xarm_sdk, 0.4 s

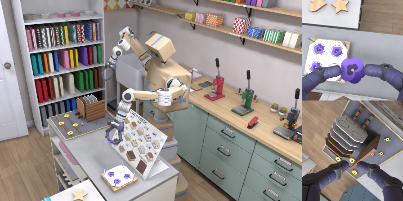R 418 -204 1193, 42 -8 -91, -68 63 -37, 12, tips 0 -14 146, 0 14 146. L 546 442 1063, 43 19 -88, 41 -91 0, 32, tips 0 25 130, 0 -24 131. Base. Camera 854 1657 2031, -36 -80 -48, -92 39 5
right.set_servo_cartesian([418.4, -203.7, 1192.8, -157.8, 12.1, -127.8])
right.set_gripper_position(80)
right.move_thumb(0.0, -14.3, 145.8)
right.move_index(0.0, 14.1, 146.4)
left.set_servo_cartesian([545.7, 442.3, 1062.8, 179.9, -28.1, 24.0])
left.set_gripper_position(216)
left.move_thumb(0.0, 24.8, 130.0)
left.move_index(0.0, -23.8, 130.8)
base.move(0.0, 0.0, 0.0)

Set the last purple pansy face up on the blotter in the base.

right.set_servo_cartesian([418.5, -204.6, 1192.6, -157.8, 12.2, -127.8])
right.move_thumb(0.0, -13.8, 145.8)
right.move_index(0.0, 14.5, 146.4)
left.set_servo_cartesian([545.8, 441.5, 1063.0, 180.1, -28.2, 23.9])
left.set_gripper_position(115)
left.move_thumb(0.0, 22.8, 129.0)
left.move_index(0.0, -20.8, 129.8)
base.move(3.1, 11.7, 5.2)
